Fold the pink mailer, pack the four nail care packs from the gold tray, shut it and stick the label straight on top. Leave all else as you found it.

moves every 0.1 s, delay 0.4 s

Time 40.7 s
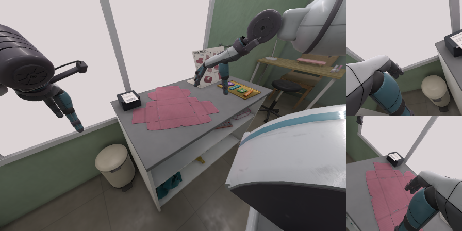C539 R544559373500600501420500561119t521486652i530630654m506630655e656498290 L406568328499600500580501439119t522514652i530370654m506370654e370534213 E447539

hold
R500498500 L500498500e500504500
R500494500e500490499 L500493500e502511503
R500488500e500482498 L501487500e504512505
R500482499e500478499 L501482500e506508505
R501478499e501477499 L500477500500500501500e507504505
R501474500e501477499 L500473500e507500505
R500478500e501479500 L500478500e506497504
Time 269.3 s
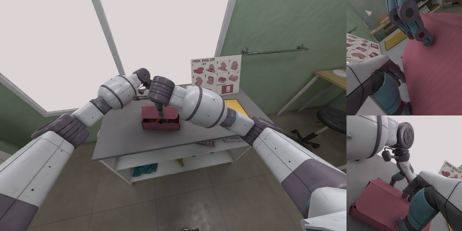C549 R485617363500600506503494600057t521519654i530596655m506597655e591604315 L482644400500600500400500491056t522480653i530403655m506403655e402589304 E492549

R500510511499501500500
R500510510498500500500e501499501 Lt500501500
R500512507500500500500t501504500e503500499
R500513503503500500500t501505500i500498500
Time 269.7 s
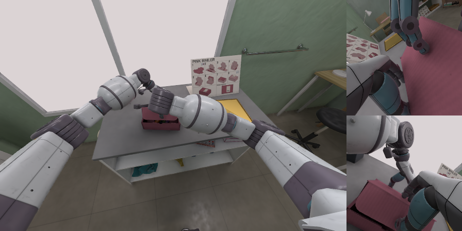C549 R485622365500599516503484599058t521518654i530596655m506597655e593606312 L482644400500600500400500491056t521480653i530403655m506403655e401589304 E492549

R500514499507500500500t501508500i500496500 Lt501500500
R500515496509500500500 Lt502500500
R500514496508500500500m500499501
R500511497506500500500m500498501
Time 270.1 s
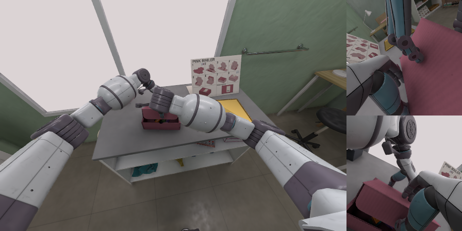C549 R485626369501599514504486599060t520516653i530596655m506597654e593606312 L482644400500600500400500492057t520481653i530403655m506403655e401589304 E492549

R500509498504500501500
Lt503500501
hold
hold
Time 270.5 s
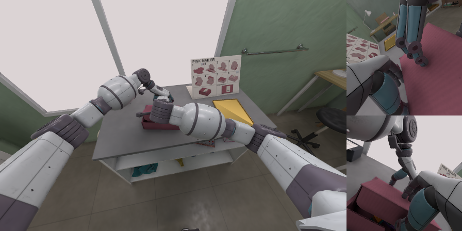C549 R485630368501597526503474597059t521517653i530595655m506598654e595609309 L482644400500600500400500492057t520481653i530403655m506403655e401589304 E492549

R501504501496500500500t501506499m500499500 Lt503499500
R503505500494499500500t501505500i500499500
R504505499492499500500 Lt504499500
R505506498490500501500t500506500
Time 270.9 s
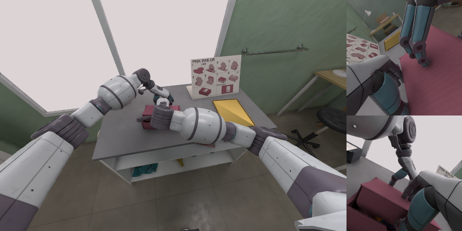C549 R485631367501595531503469595059t521517653i530594655m506598654e596610308 L482644400500600500400500492057t520481654i530403655m506403655e401589304 E492549

R505506497489500501500t501509499i500497499m500497500e503497502
R504506497488500500500
R504506498488500500500t501510499 Lt500501499
R503508500488500501500t501511499i499494499 Lt499501499
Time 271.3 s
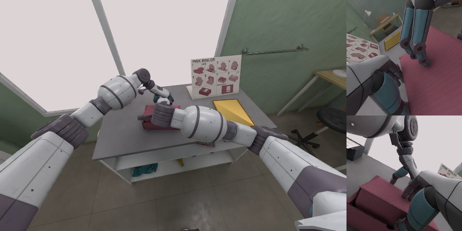C549 R486632366501597524502476597062t521515653i530595655m506599654e597609308 L482644400500600500400500492056t522480654i530403655m506403655e401589304 E492549

R503508502488501501500t501512499m499494500 Lt498500500
R502509504488501500500 Lt498500500
R502510507490501500500t501515499i500493500
R503510509492501500500 L500500502t499500500
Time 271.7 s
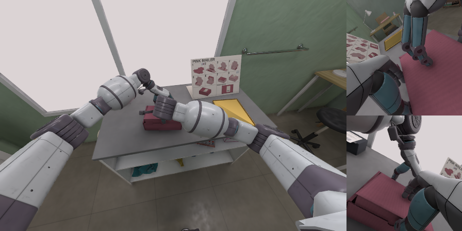C549 R488633365500599511501489599063t521515653i530597654m506601654e597608309 L482644399500600500400500491056t524480653i530403655m506403655e401589304 E492549

R502508510t500512499i500496500 L500496503
R500505508499500500500t499495501i500507501m500501501 L500491505
R500505505503500500500t499492501i500510501 L499485508500499500500
R500507502504500500500i500511501m500503501 L499484509
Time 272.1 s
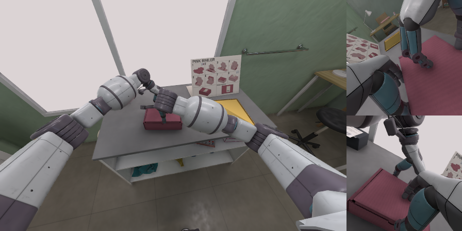C549 R488635366500600500502500600055t522519653i530592654m506597654e596608310 L482644400500600500400500491056t522480653i530403655m506403655e401589304 E492549

Ri500509501
Ri500508501m500503501 L501500502
Rt500498500
R500501501500500500500
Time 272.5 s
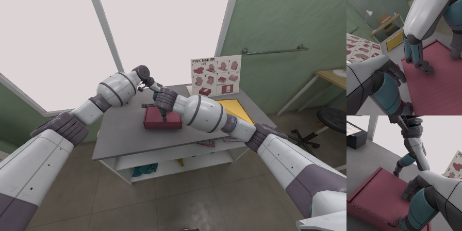C549 R488636369500600502502498600053t521521654i530594654m506595654e596608310 L482638403500600500400500490057t522481653i530403655m506403655e402586306 E492549

Rt501498500m501503501
Ri500502500
Rt500499500i500498500
Ri500497499 L499500500
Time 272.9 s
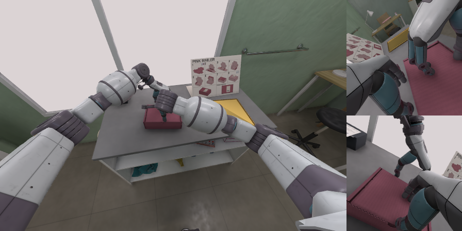C549 R488636369499600503502497600057t521520653i530600655m506597655e596608309 L482638403500600500400500490057t522481653i530403655m506403655e402586306 E492549

R499503500i500496499
R500506500499500500500i500497499 L500498501
R500508500m500502500 L501495503
R500510500501500499500 L500492505500499500500
Rt500501500m499502501 L499493505
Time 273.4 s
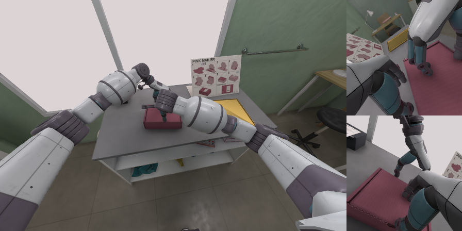C549 R488636369500600503502497600059t522519653i530600655m506597655e596608309 L482638403500600500400500490057t522481653i530403655m506403655e402586306 E492549

R500511500501500500500 L499496504
Rm499500500
Rt501500500
hold
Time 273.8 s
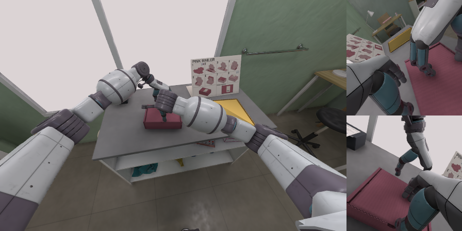C549 R488636370500600504502496600058t521519653i530597654m506598654e595608310 L482635404500600500401500490057t522481653i530403655m506403655e403584308 E492549

Rm500499501
hold
Ri500500501 L499502502
Rt502501501
Rm500499501
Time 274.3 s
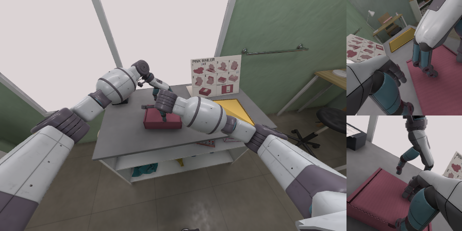C549 R488636370500600504502496600058t521519653i530597654m505598654e595608310 L482634405500600500401500490057t522481653i530403655m506403655e403584308 E492549

L500501502
R501511500
hold
Rt502501500i500499499 Lt500502501i500497501m500502499
Lt500510502i498488502m500518490
Rt502502500m501499500 Lt500520501i495477500m501532472
Ri500501500 Lt500525499i493476498m502537451
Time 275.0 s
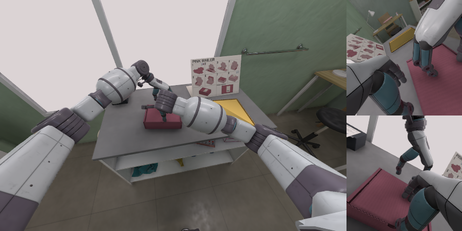C549 R488636370500600504502496600058t521519653i530597655m506597655e595608310 L481634405500600500401500490057t522481653i530403655m506403655e403584308 E492549

Lt500521497i494479496m503524450
Rm500498500 Lt500515497m502510471
Lm501504490
Lm500500496
Lm500500496
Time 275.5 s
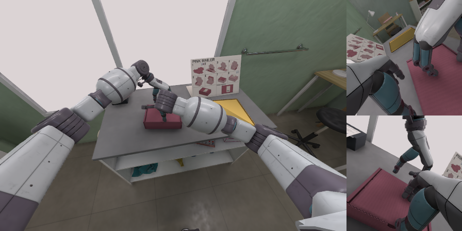C549 R488636370500600504502496600057t521519653i530596654m506597655e595608310 L481634405500600500401500490069t521499655i525382655m507436626e403584308 E492549

Rm499498500
hold
R500510500 L500499501t500493502i500509502
R500507500 L500491501t500489502i500513502
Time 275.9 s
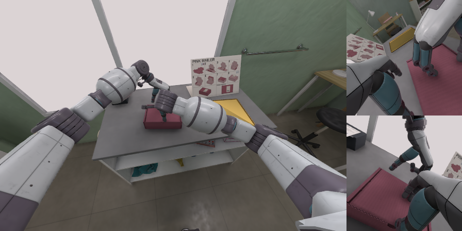C549 R488636370500600504502496600058t521519653i530597654m506597654e595608310 L481634405500600500401500490084t521514652i522371653m509447596e403584308 E492549

R501502500 L498483501500499500500t500487501i500514501
R501494500t502503500 L492479500501496499500t500488500i500512500
R501487501501499500500 L486480499503492497500t500490499i500510500
R502484501501496499500t499500500m500501500 L479488497505488495500t500491500i500511500
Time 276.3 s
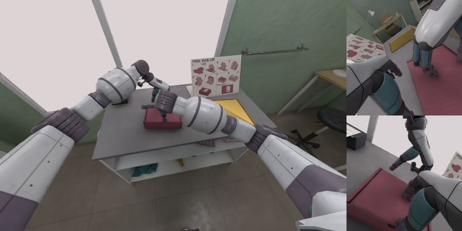C549 R488636370500600504502496600057t521519653i530597654m506597654e595608309 L481633405500600500401500490076t521508653i522378654m509446593e403584308 E492549

R505486502500492499500t499498500e513487504 L474497495505485495500t500490500i500511500e463509473
R509492504499487499500e520485501 L472501495506484494500t500489500i500511500e462510470
R512496507498484499500e524485498 L472501496506484494500t500489500i500511500
R513499507498483499500 L472503496506483494500t500490500i500511500
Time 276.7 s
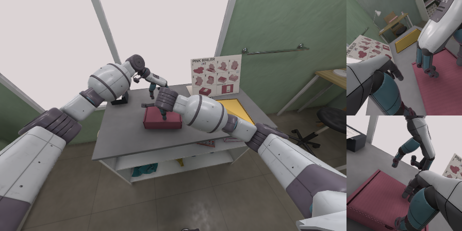C549 R489632370500600504500496600054t523521653i530597654m505595654e595608309 L477625404502600504402503481056t522495653i522391654m509446593e397582305 E492549

R513498507498483499500 L473502496506483494500t500490500i501511500
R513498507498483499500 L472502496506484494500t500491500i501511500
R512498506498483499500 L472502496506484494500t500491500i500504500
R512499506498483499500 L472503496507483495500t500490500i500504500
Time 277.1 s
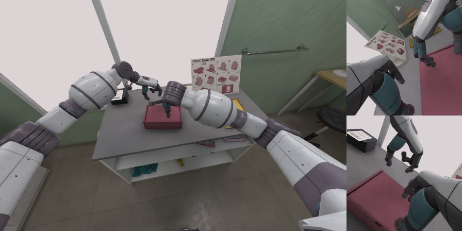C549 R493629372502600503481498598056t522520653i530597654m505596654e603602310 L465625403509599513410513459037t522483653i522405654m509446593e382586293 E492549

R513499507498483499500 L473502496507483495500t500499500
R513499507498483499500e516484498 L474502496506484494500t501492498i502512498m500500497
R513499507498483499500e515484499 L473502496506484494500t500499500i500501500m500499500
R513499507498483499500 L473502496506484495500t500499500
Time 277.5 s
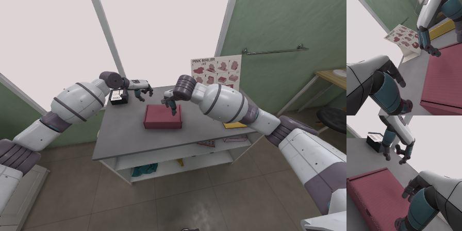C549 R498628374504600501456501590056t522519653i530597654m505596654e612596309 L453625402512596525425525439021t521472653i523415654m509446593e370591279 E492549

R512499506498482499500 L473503496506483495500t500492499i500505499m500500499
R512498507498482499500 L473501497507483495500t499500500i500499500m500500501
R513499506497483499500 L474503496507483495500t500498500i500501500
R513498506498483499500 L474503497506483495500t499503501i499495501
